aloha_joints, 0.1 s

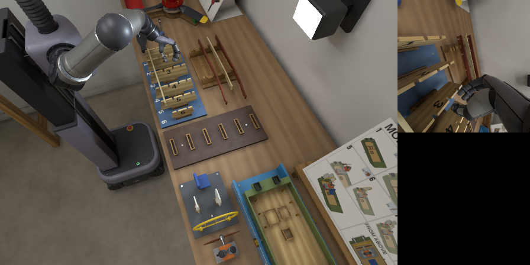R joints 133 23 53 123 -99 -76 81, 432 -63 118, -8 -43 -90, 99 4 -11, 18, tips 13 24 104, 18 54 105, 3 54 104, -10 57 102. Torso joints 767. Base. Camera 333 -822 843, 12 46 -88, 95 -32 -4
[2.323, 0.402, 0.927, 2.150, -1.719, -1.324, 1.422, 0.22, 0.013, 0.024, 0.104, 0.018, 0.054, 0.105, 0.003, 0.054, 0.104, -0.010, 0.057, 0.102, 0.767, 0.000, 0.000, 0.000]

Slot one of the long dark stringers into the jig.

[2.256, 0.407, 0.879, 1.953, -1.790, -1.270, 1.274, 0.26, 0.013, 0.023, 0.104, 0.018, 0.056, 0.105, 0.003, 0.056, 0.105, -0.010, 0.057, 0.102, 0.767, 0.000, 0.000, 0.000]
